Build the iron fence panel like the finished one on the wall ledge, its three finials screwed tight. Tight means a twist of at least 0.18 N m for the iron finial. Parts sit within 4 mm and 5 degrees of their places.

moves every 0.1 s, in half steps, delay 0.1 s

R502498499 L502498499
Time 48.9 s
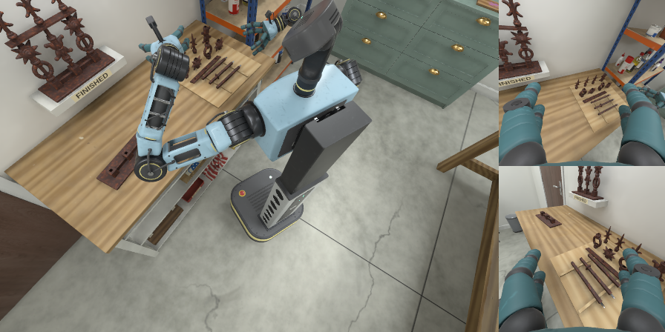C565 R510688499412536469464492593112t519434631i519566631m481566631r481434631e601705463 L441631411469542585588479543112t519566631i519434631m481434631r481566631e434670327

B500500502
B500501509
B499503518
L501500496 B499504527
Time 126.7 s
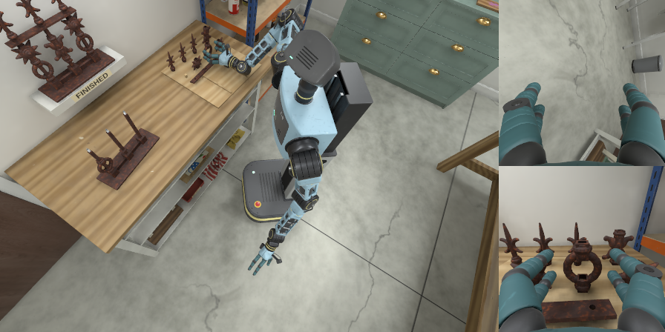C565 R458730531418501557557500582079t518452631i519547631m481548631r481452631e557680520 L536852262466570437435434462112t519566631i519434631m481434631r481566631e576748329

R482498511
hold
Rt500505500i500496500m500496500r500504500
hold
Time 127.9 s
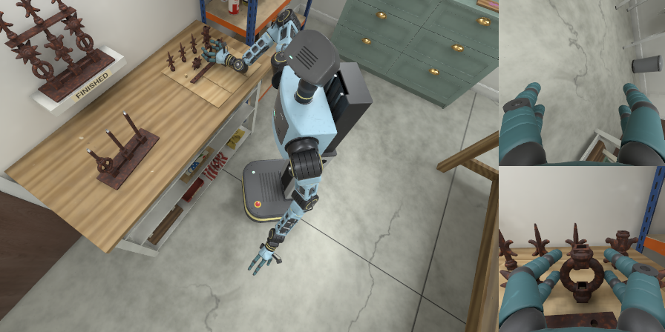C565 R456730533418502557557500582055t518466631i519538631m481542631r481458631e556680521 L536852262466570437435434462112t519566631i519434631m481434631r481566631e576748329

Rt500505500i500495500
Rt500505500i500495500
Rt500505500i500495500
Rt500505500i500495500
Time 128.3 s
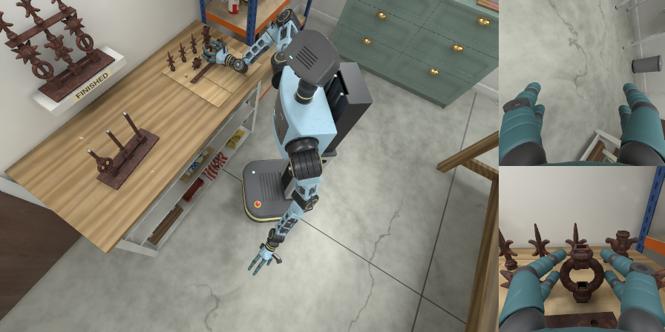C565 R456730533418502557557500582044t518472631i519532632m481542631r481458631e556680521 L536852262466570437435434462112t519566631i519434631m481434631r481566631e576748329

Rt500505500i500494500
Rt500505500i500494500
Rt500505500i500494500
Rt500505500i500494500
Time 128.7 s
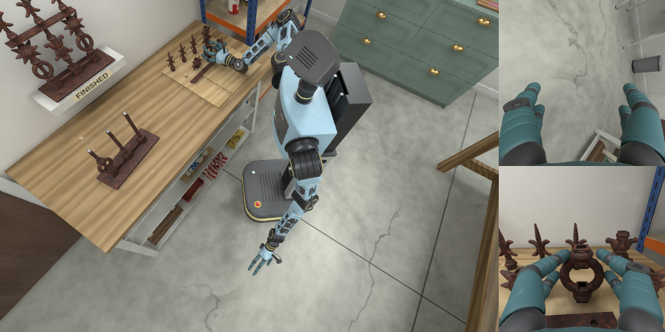C565 R456730533418502557557500582032t518478631i519526632m481542631r481458631e556680521 L536852262466570437435434462112t519566631i519434631m481434631r481566631e576748329

Rt501500500i500494500
Ri500497500
Rt500511496i500484494m500483498r500517498
Rt500523490i500470486m500465493r500535493
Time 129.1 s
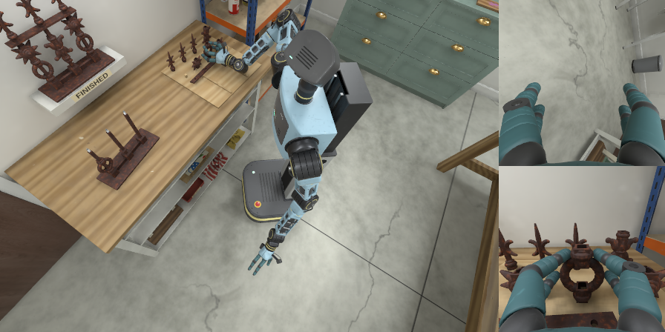C565 R456730533418502557557500582026t519479631i519522631m481540631r481460631e556680521 L536852262466570437435434462112t519566631i519434631m481434631r481566631e576748329

Rt500530485i500461477m500455485r500545485
Rt500526488i500465481m500459488r500540488
Rt500519492i500472487m500468493r500530493
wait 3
R501480498
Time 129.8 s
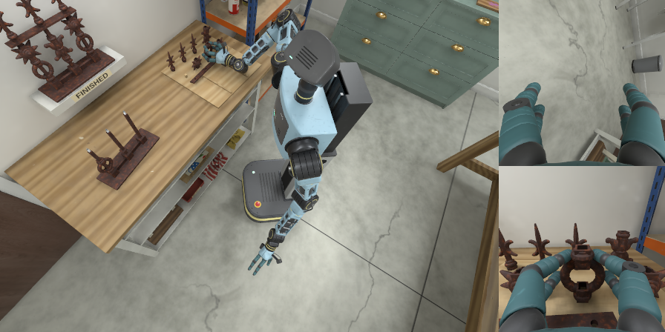C565 R456730533418502557557500582023t519481630i519520631m481539631r481462631e556680521 L536852262466570437435434462112t519566631i519434631m481434631r481566631e576748329

R501458498e531496494
R501434498499500504500t500520492i500470486m500466492r500532492
R499416498495500509500
R491394495488498519500
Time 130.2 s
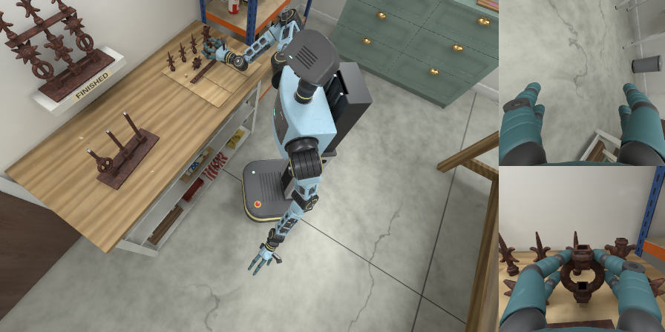C565 R456722533418501557557502582023t518481630i519520631m481539631r481462631e562679520 L536852262466570437435434462112t519566631i519434631m481434631r481566631e576748328

R476376489483496530500t500523490i500467483m500462489r500536490e532502491
R450374471478496539500t500525488i500464479m500458486r500540487e498516501
R426384447475496545500t500526487i500462478m500456485r500542486
R407408417478494541500
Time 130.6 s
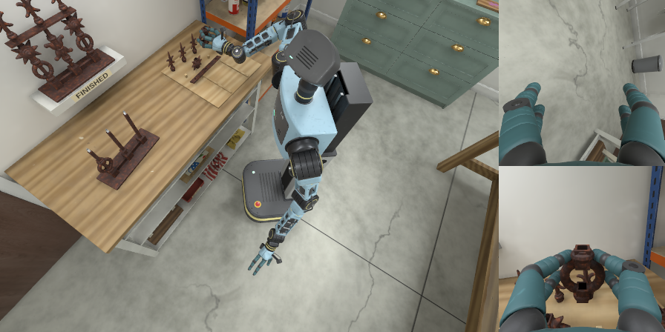C565 R450704529418493556554521582022t518482630i519520631m481539631r481462631e563680519 L536852262466570437435434462112t519566631i519434631m481434631r481566631e576748329

R402432394482494534500
R403452376486496525500
R409462363490496520500
R417466355494496513500
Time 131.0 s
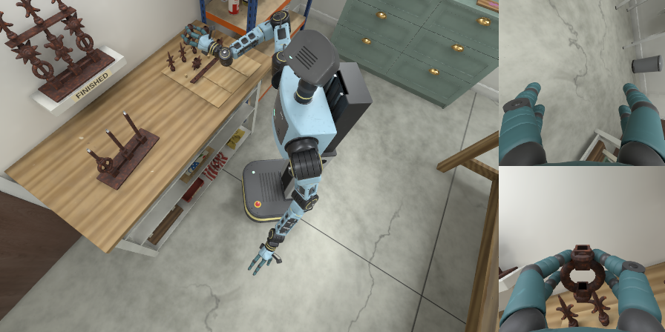C565 R434695512418484555547536580022t518482630i519520631m481539631r481463631e541683521 L536852262466570437435434462112t519566631i519434631m481434631r481566631e577748329

R422468352497496510500
R429468350499496504500e347500452
R432468347501496502500
R437464344502496499500
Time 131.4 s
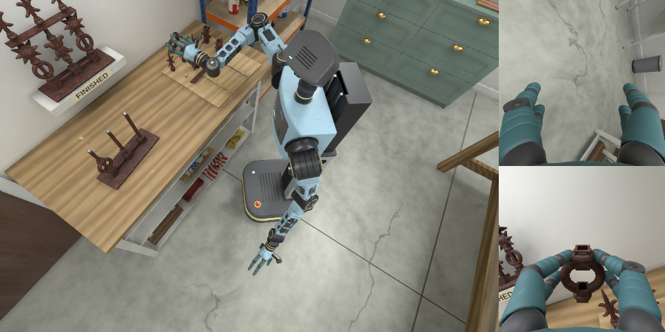C565 R421690489418482554545539580022t518482630i519520631m481539631r481463631e517684515 L536852262466570437435434462112t519566631i519434631m481434631r481566631e576748328

R441464343503494497500
R443464344504494495500
R448462343506496495500
R450462342506496493500e398484385
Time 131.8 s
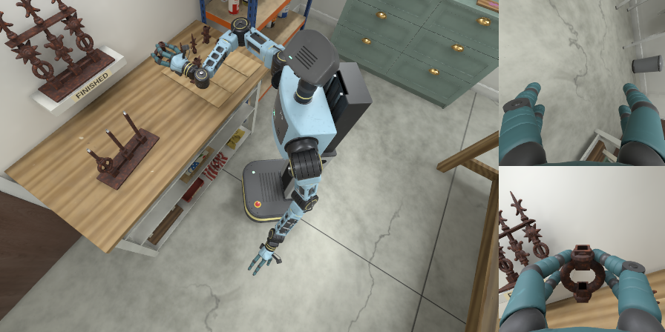C565 R411685465417483552544536582022t518482630i519520631m481539631r481463631e497683501 L536852262466570437435434462112t519566631i519434631m481434631r481566631e576748328

R452460342507496492500t500525489e411478376
R453458340508496488500
R456458342508496486500
R456456342510494486500
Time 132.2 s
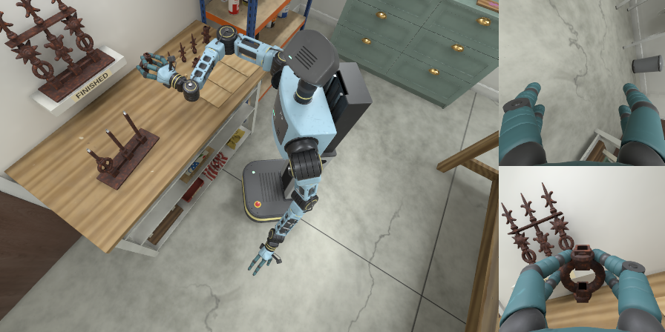C565 R403679440415486551545531584022t518482630i519520631m481539631r481463631e483680481 L536853262466570437435434462112t519566631i519434631m481434631r481566631e576748328

R458458342511494484500
R461460341511494482500e475462351
R464460344512494479500e489444343
R468462353512494479500e505444347
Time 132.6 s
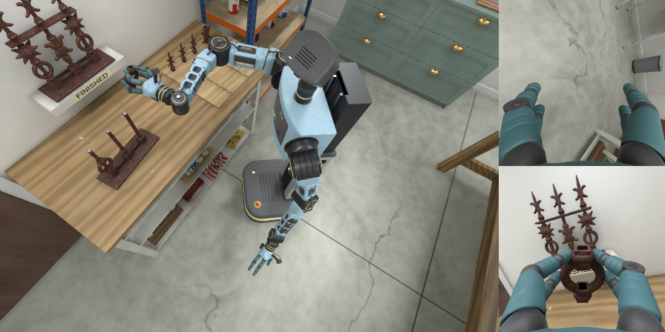C565 R396673415413491549546521586022t518482630i519520631m481539631r481463631e478675457 L536853262466570437435434462112t519566631i519434631m481434631r481566631e577748328

R473466369515494477500
R479474392515494477500e526460376
R483484414513492477500e531454392
R487494438513492477500e536446413
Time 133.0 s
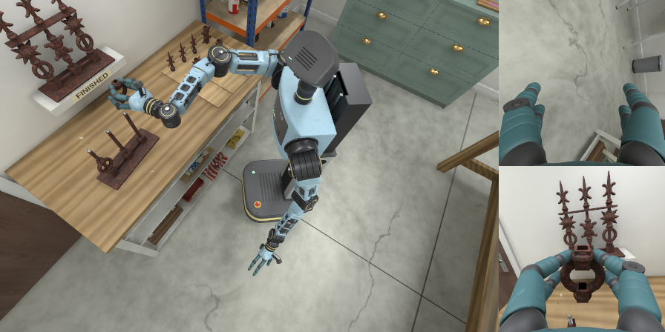C565 R392670396411498546546508588022t518482630i519520631m481539631r481463631e481668436 L536853262466570437435434462112t519566631i519434631m481434631r481566631e577748329

R493498460510494480500e537446431
R497510482508496486500e525464455
R499522496e511486476
R499522504
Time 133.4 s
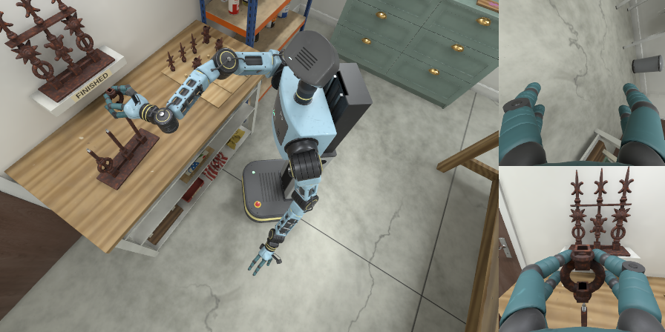C565 R391671390410504544544499590022t518482630i519520631m481539631r481463631e485662427 L536853262466570437435434462112t519566631i519434631m481434631r481566631e577748329

R500514506
hold
R503500503
hold
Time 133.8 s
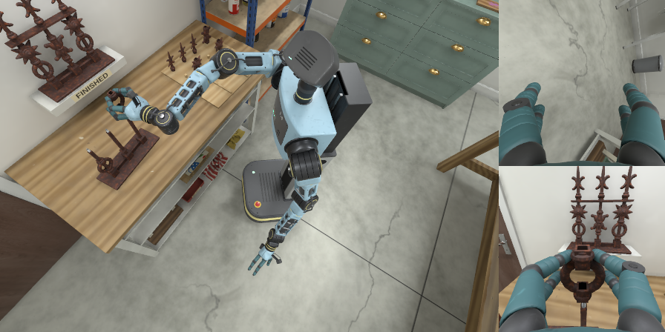C565 R390674390410504544544499590022t518482630i519520631m481539631r481463631e485662428 L536853262466570437435434462112t519566631i519434631m481434631r481566631e577748329

hold
hold
R503498503500502500500
hold
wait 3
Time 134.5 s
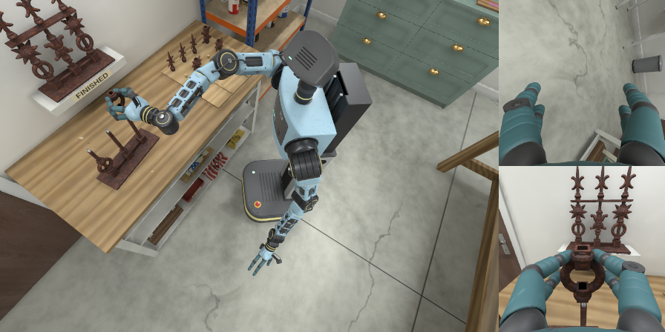C565 R390674390411504545545499590022t518482630i519520631m481539631r481463631e485662427 L536853262466570437435434462112t519566631i519434631m481434631r481566631e577748329

hold
hold
R505496506
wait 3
Rt501524490i500463479r500542485
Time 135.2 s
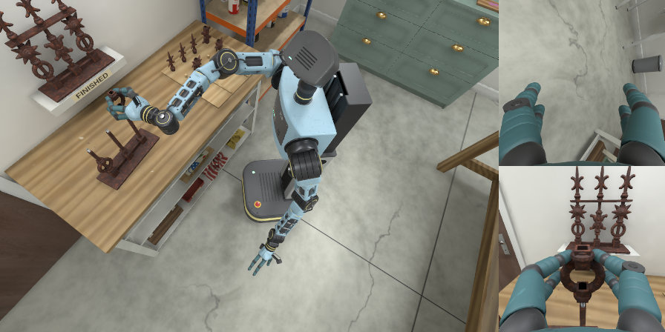C565 R391673391411504545545499590022t518482630i519520631m481539631r481463631e485662428 L536853262466570437435434462112t519566631i519434631m481434631r481566631e577748329

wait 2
R503506505499498498500
R502514507497498497500
R500522506
R501526504
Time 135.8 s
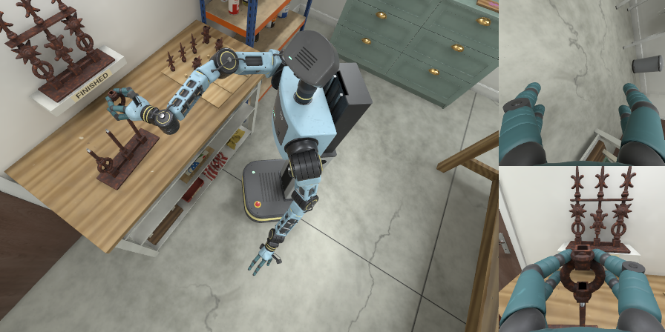C565 R390675391410506544544499590022t519482630i519520631m481539631r481462631e485662429 L536853262466570437435434462112t519566631i519434631m481434631r481566631e577748329

R501530502
R504530501
hold
R503510503
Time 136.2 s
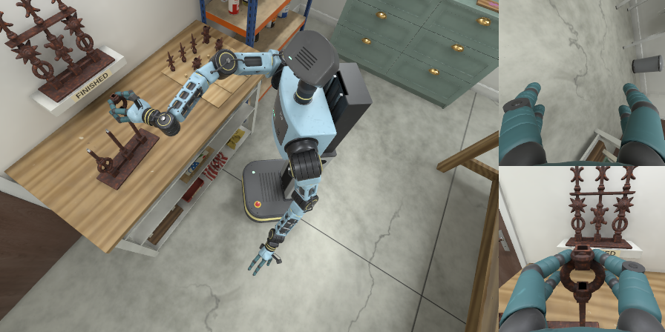C565 R390680391410506544544499590022t519482630i519520631m481539631r481462631e484664429 L536853262466570437435434462112t519566631i519434631m481434631r481566631e577748329

hold
hold
hold
R503516503
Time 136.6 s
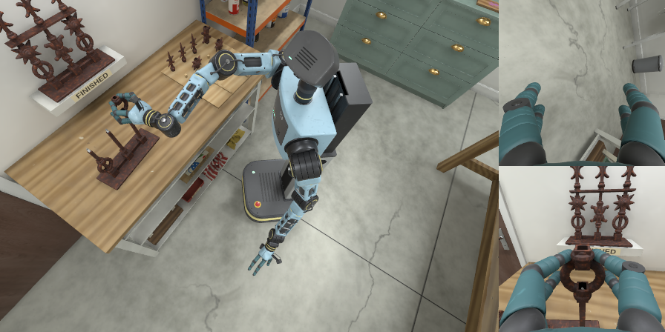C565 R390681391410506544544499590022t519482630i519520631m481539631r481462631e484664429 L536853262466570437435434462112t519566631i519434631m481434631r481566631e577748329

R503536503
R503560503
R501574502
R501580502
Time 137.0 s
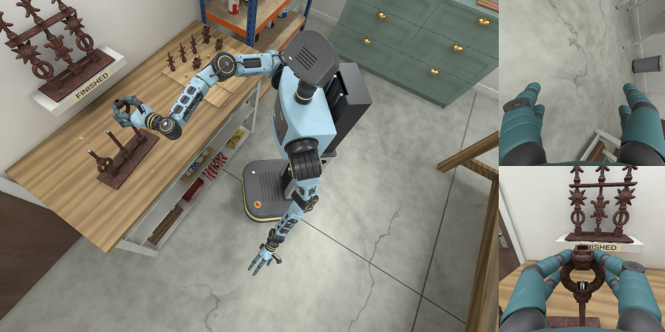C565 R390688391410506544544499590022t519482630i519520631m481539631r481462631e483668428 L536853262466570437435434462112t519566631i519434631m481434631r481566631e577748329

R501584502
R503586503
R503586503
R504586501
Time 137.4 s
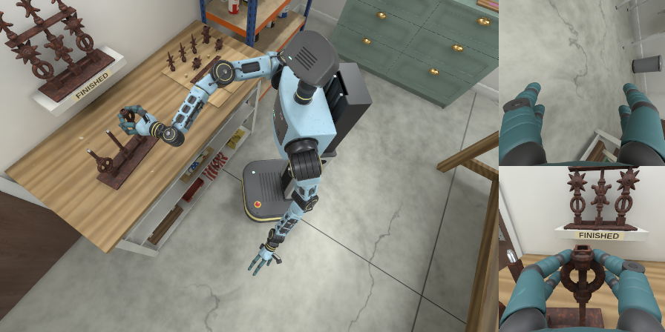C565 R390702391410506544544499590022t519482630i519520631m481539631r481463631e483676426 L536853262466570437435434462112t519566631i519434631m481434631r481566631e577748329

R504584501
R503576503
R503566503
R503552503
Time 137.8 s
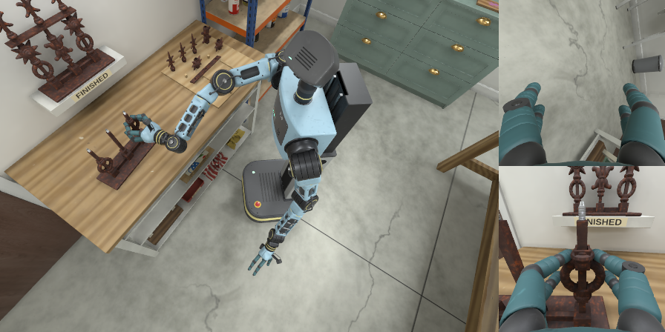C565 R390715391410506544544499590022t519482630i519520631m481539631r481463631e483684424 L536853262466570437435434462112t519566631i519434631m481434631r481566631e577748329

R503540503t500518493i500471486m500466491r500533491e506542495
R503524503t500506498i500489497m500488499r500512499e504526499
Rt500499500i500501500m500501500r500499500e502518501
R503504503t500497500i500503500m500503500r500497500
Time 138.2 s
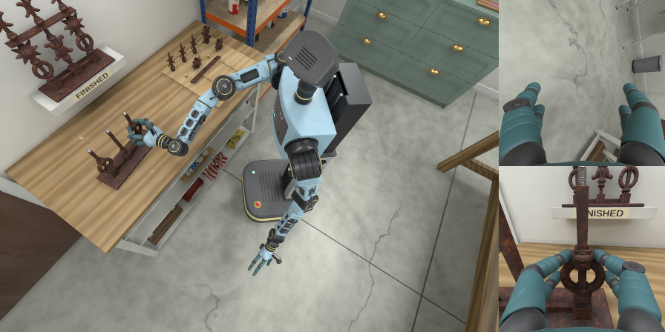C565 R390720391410506544544499590025t518480630i519521631m481541631r481461631e484689423 L536853262466570437435434462112t519566631i519434631m481434631r481566631e577748329

Rt500496500i500504500m500504500r500495500
Rt500476500i500523499m500516500r500484500
Rt500472500i500525500m500518500r500482500
Rt500480500i500520500m500511500r500489500
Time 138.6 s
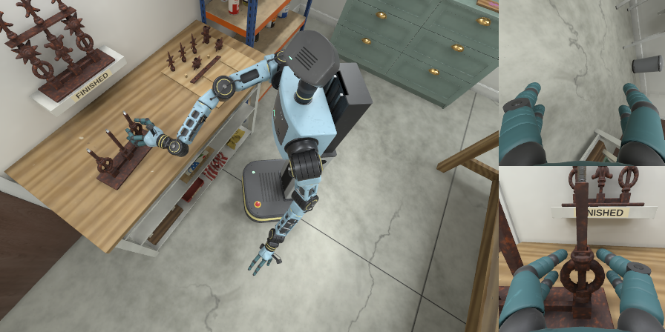C565 R390720391410506544544499590062t518460631i519538631m481553631r481448632e484689423 L536853262466570437435434462112t519566631i519434631m481434631r481566631e577748328

Rm500500499r500500499
Rm500493500r500506500
Ri500501500m500491500r500507500
Rr500505500
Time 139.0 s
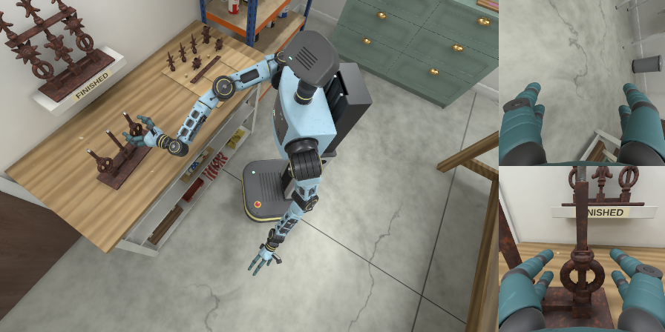C565 R390720391410506544544499590079t518453631i519547631m481551631r481449631e484689423 L536853262466570437435434462112t519566631i519434631m481434631r481566631e577748328

hold
hold
hold
R521498493
R540496485t500501500
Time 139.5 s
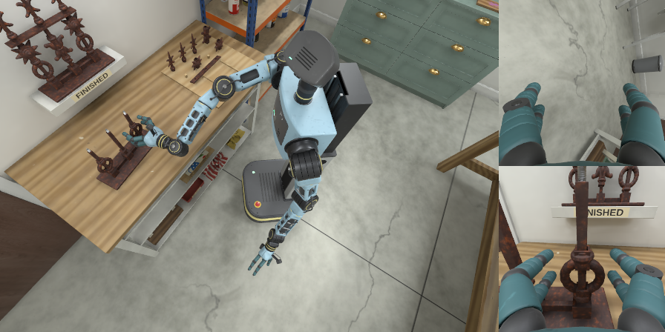C565 R391720391410506544544499590079t518453631i519547631m481548631r481452631e484689423 L536853262466570437435434462112t519566631i519434631m481434631r481566631e577748328

R559494476496502499500t500505500i500494500m500493500r500507500
R569494476490506499500i500496500m500495500r500505500
R574498495476512497500t500506500i500490500m500495500r500505500
R577502520461520497500t500511500i500491500m500490500r500510500
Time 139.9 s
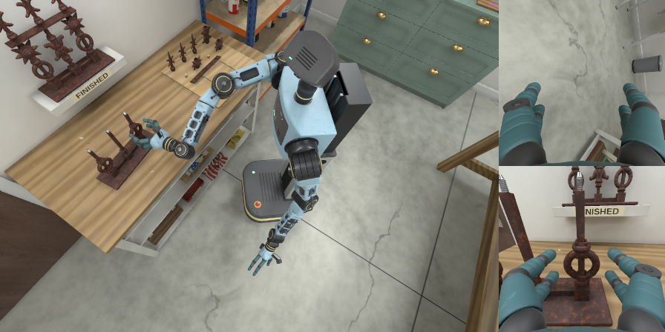C565 R401720387411509545546503589069t518458631i519542631m481543631r481457631e483686425 L536853262466570437435434462112t519566631i519434631m481434631r481566631e577748328

R576504562451526496500t500512500i500489500m500488500r500512500
R573506598446528493500t500512500i500488500m500488500r500512500
R569506628448528491500t500505500i500490500m500490500r500511500e470468633
R566506646450528492500t500505500i500495500m500495500r500505500
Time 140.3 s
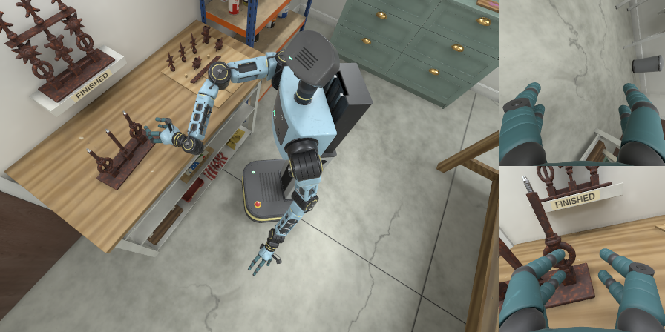C565 R412722399418525552557524579042t518471631i519529631m481530631r481470631e478681440 L536853262466570437435434462112t519566631i519434631m481434631r481566631e577748329

R561504655455528491500t500501500i500497499
R558504658459526490500t500507499i500490498m500490498r500509498
R556502660464526489500t500501500i500499500m500499500r500501500
R555500662465524490500t500505499i500492498m500492498r500508498
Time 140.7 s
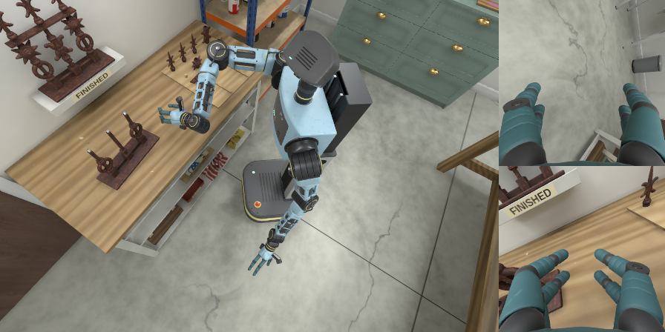C565 R421723423427541554568538563031t518475630i519523630m481524631r481476630e478678465 L536853262466570437435434462112t519566631i519434631m481434631r481566631e577748328

R555500662466524488500t500498501i500503501m500502501r500498501
R555498662468524489500
R555498662468524489500
R553496661470524489500m500502500
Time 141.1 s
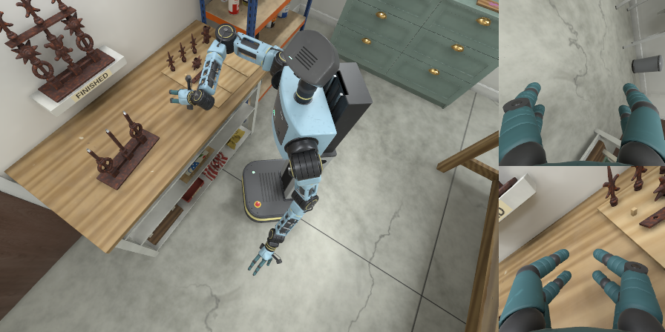C565 R429723448436555553577543547035t518474631i519525631m481525631r481475631e488678490 L536852262466570437435434462112t519566631i519434631m481434631r481566631e577748328

R555496662470524487500i500501500r500499500
R555494662470522487500
R556494660470522487500
R556492658472522488500
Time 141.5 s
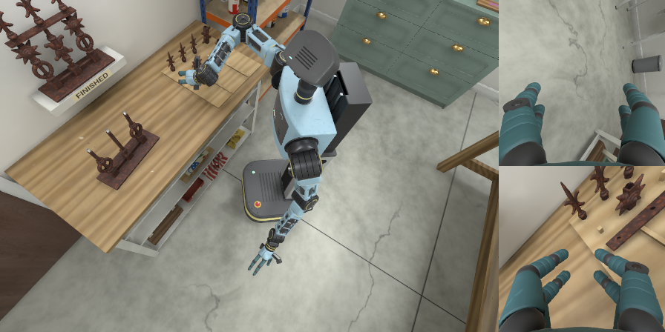C565 R438723473446568550584544531036t518474631i519526631m481526631r481474631e508679510 L536852262466570437435434462112t519566631i519434631m481434631r481566631e577748328

R556492658472524488500
R556490658472526488500
R557490656471526485500
R559490657471526485500
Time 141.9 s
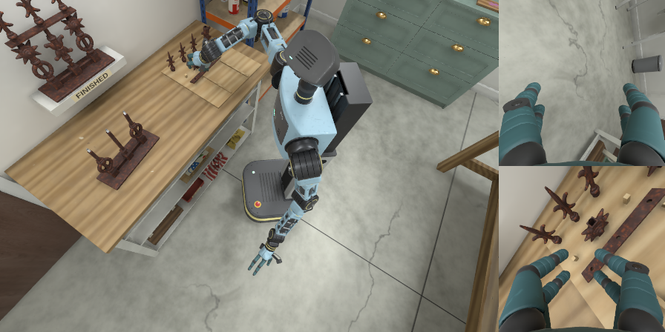C565 R447722498458579545590542512036t518474631i519526631m481526631r481474631e531681520 L536852262466570437435434462112t519566631i519434631m481434631r481566631e577748328

R559490657469528485500e601520511
R561490655469530485500e581520507
R561490655467532484500e562520501
R562492653466534482500e537514500
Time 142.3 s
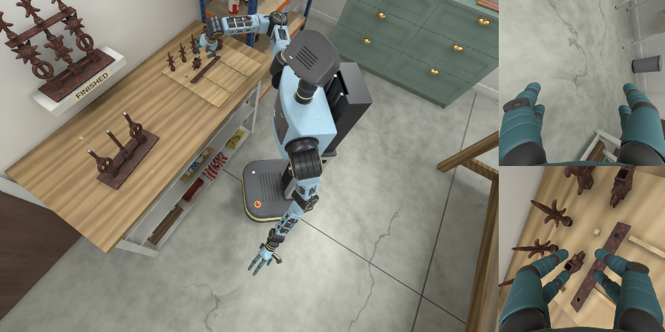C565 R456721523471589536594534492036t518474631i519526631m481526631r481474631e545684521 L536852262466570437435434462112t519566631i519434631m481434631r481566631e577748329

R561494649462538481500e513506500
R557498641460542480500e489496501
R550502623458546479500e469490499
R541506602460546480500
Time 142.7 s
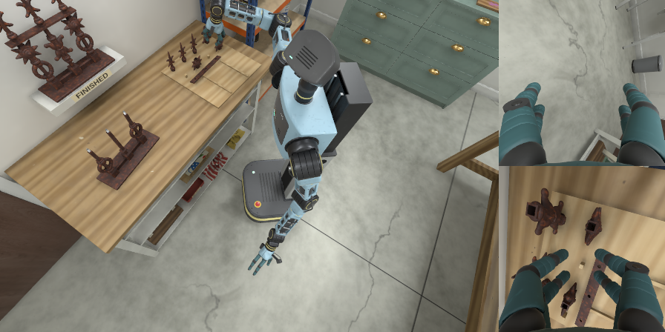C565 R465721545487597519592519465036t518474631i519526631m481526631r481474631e546685521 L536852262466570437435434462112t519566631i519434631m481434631r481566631e576748328

R530512569464542481500
R519516543470536483500
R508524521479526488500
R504532507
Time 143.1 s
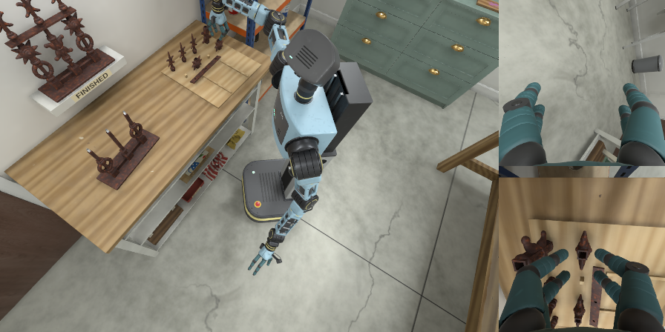C565 R469724554498600501584502445036t518474631i519526631m481526631r481474631e538682521 L536852262466570437435434462112t519566631i519434631m481434631r481566631e576748328

R502526501
R502516499
hold
hold
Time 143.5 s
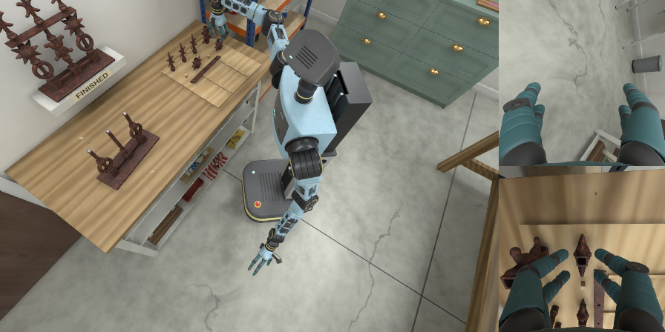C565 R470727555500600499582500443036t518474631i519526631m481526631r481474631e538682521 L536852262466570437435434462112t519566631i519434631m481434631r481566631e576748328

hold
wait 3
R500496494
hold
hold
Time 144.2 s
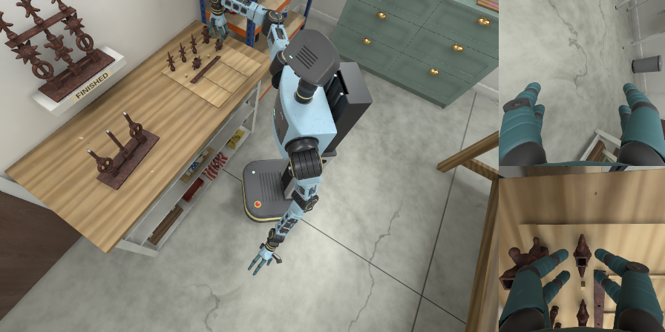C565 R469727554500600500582500443036t518474631i519526631m481526631r481474631e538682521 L536852262466570437435434462112t519566631i519434631m481434631r481566631e576748328

R501498496
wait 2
R501514498
R501532496
R501548496
